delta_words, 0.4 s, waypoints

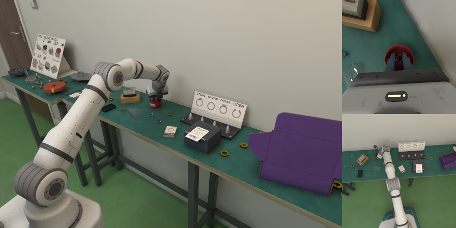R -110 613 1219, -20 89 41, 91 1 43, 20. Base. Camera 1442, -2 50 87, 100 3 0

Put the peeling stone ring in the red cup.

R up 1 tipaway 0 open 4
